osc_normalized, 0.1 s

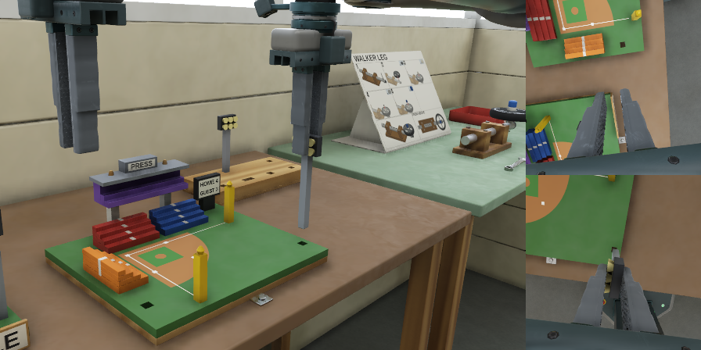R 403 166 183, 0 0 -100, -8 -100 0, 18. L 471 500 233, 0 0 -100, -100 9 0, 20. Base. Camera -19 803 367, 59 -75 -29, -78 -63 4

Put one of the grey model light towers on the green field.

[-0.003, 0.002, -0.013, 0.004, -0.010, -0.011, 1.00, 0.000, 0.000, 0.000, 0.000, 0.000, 0.000, 0.69, 0.000, 0.000, 0.000]
